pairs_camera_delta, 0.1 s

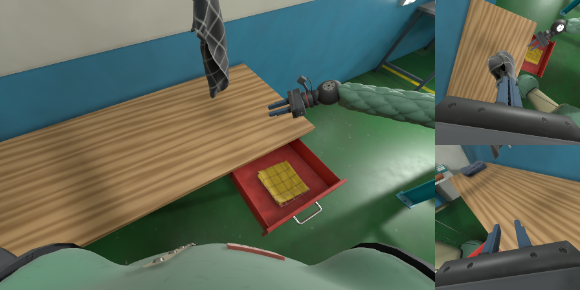R 223 -142 756, -86 22 45, 9 -81 57, 30. L -45 -427 389, 21 43 88, 58 67 -47, 2. Base. Head 0 54. Camera 1584, 0 -57 -82

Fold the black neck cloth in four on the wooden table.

R: position x=-1 y=+0 z=+0 rotation rx=+0.0 ry=+0.1 rz=+0.0 grip=+1 | L: position x=-1 y=+0 z=+0 grip=-2 | base forward=+0 left=+0 turn_left=+6.7 | head pan=+0.0 tilt=-0.1
